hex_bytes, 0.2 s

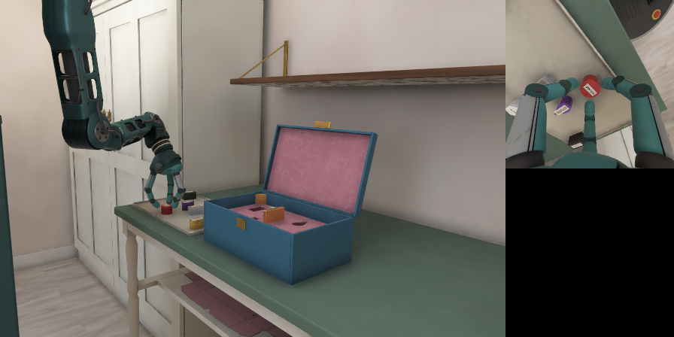R -257 308 1162, 0 100 0, -86 0 51, 43, tips 0 -29 152, 26 15 152, -26 15 152. Base. Camera 349, 0 17 99, 100 -2 0

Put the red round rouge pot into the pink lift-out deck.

8007FC865800800800B5C800800800800800800800800800800800800
